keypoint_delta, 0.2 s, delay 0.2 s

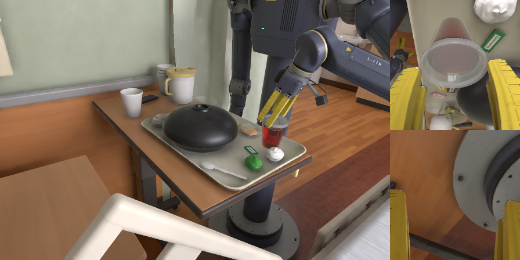R 198 988 1307, -9 99 -8, 87 4 -49, 110. L 251 319 737, -27 94 21, -63 0 -78, 80. Camera 1257, 2 45 89, 100 -4 0

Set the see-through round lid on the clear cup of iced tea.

R500500500 L500502500492500491508500509
